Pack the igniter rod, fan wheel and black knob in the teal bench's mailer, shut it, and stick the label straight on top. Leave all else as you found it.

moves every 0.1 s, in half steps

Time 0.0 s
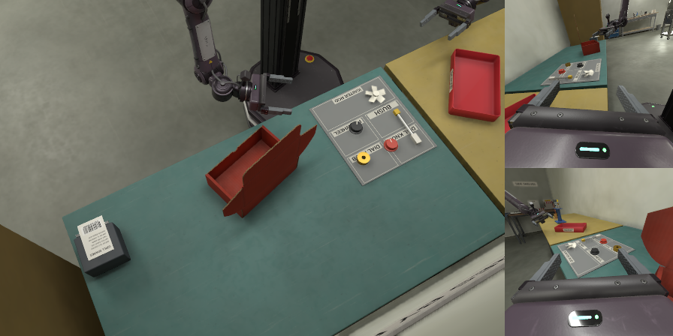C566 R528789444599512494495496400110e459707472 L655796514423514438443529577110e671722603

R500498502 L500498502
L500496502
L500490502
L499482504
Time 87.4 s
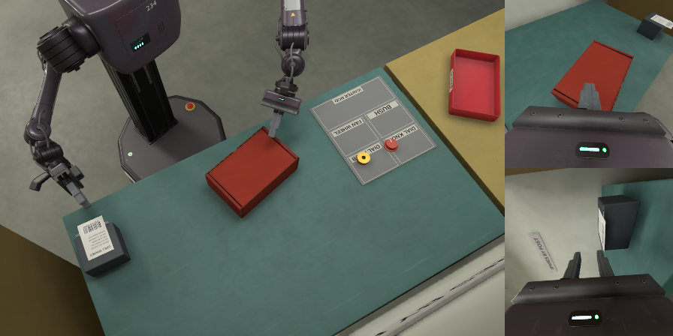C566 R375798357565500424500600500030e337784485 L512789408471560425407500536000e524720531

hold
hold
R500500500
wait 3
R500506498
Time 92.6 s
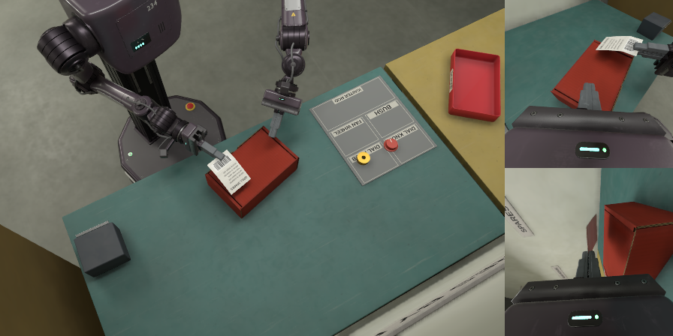C566 R478788390583510445493600507000e359800470 L512789408471560425407500536000e524720531

R569512542505494505500e538516471 L496502489
R554520535507496505500e533512478 L495506475
R534528525505498505500e517508475 L495512452
R517534516505500505500e507506483 L493518433500502500500
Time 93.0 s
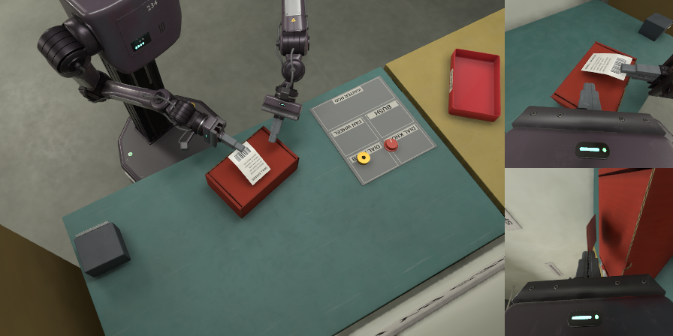C566 R491793398584515448489599511000e365802464 L512791402471560425407500536000e525720525

R505532507e503502494 L482524425
R499526504 L476526426
R498518502 L469526439
R498512502 L466524455
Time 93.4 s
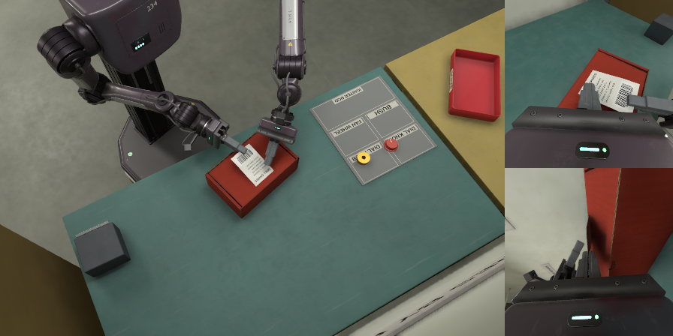C566 R492799399584517448488598513000e364803464 L507797386470560426407499537000e524724508

L473522472
L481524484
L489520492
L494518499
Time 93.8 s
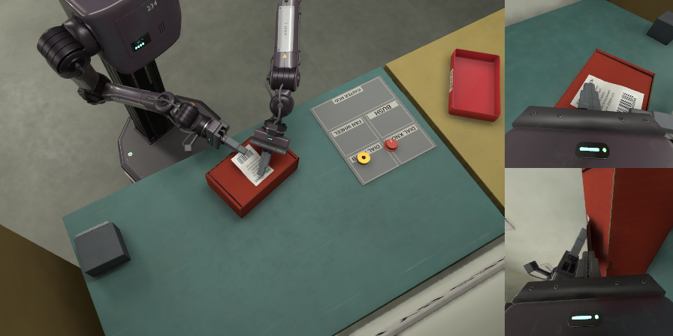C566 R492800399584517448488598513000e364803464 L503802382470560426407500537000e523727503

L498514502
L497516504
L499516504
hold
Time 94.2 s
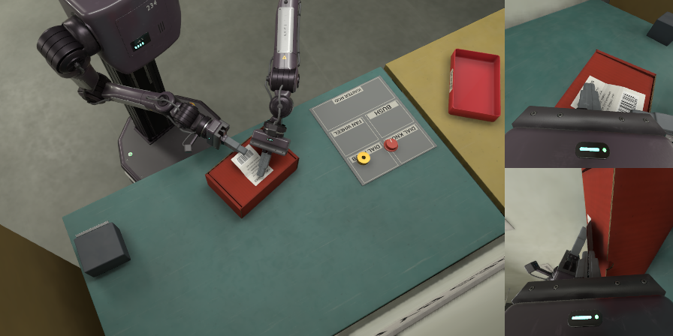C566 R492800399584517448488598513000e364802464 L503802381471559425407500537000e523728502

hold
hold
R498498500500500500510
R498498500500500500509
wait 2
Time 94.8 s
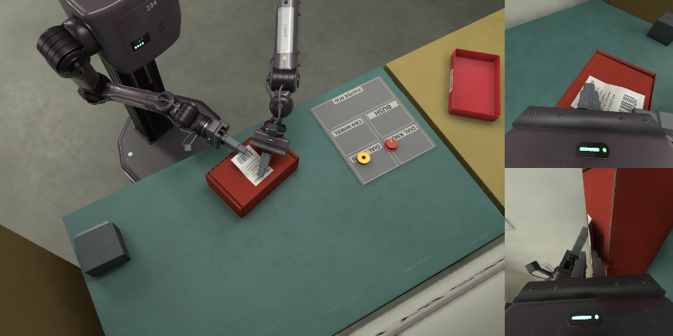C566 R492799399584517448488598513010e364803464 L503802381471559424407500537000e523728502

hold
R498500500
R496498501
R489498504
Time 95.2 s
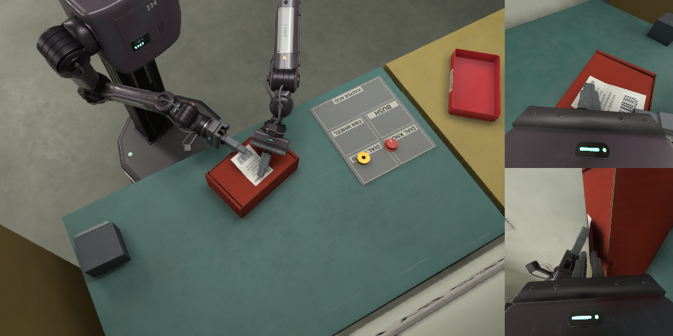C566 R492799400584517448488598513009e364803464 L503802381471559424407500537000e523728502

R477494512
R466492518
R460490519498498502500 L497508507
R456486518493496503500 L494496509
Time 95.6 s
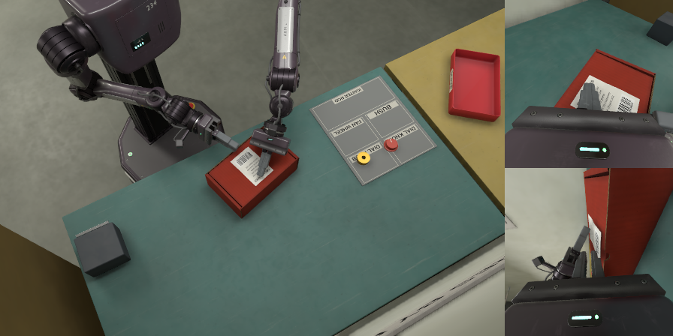C566 R484798403584517449487598511009e357801466 L503802382471559425407500537000e523728503

R457482512488492508500 L482490521
R461478501483488513500e460494484 L464490538
R467476493479486514500e467498473 L461500541
R469476490477486516500e467500459 L477516524
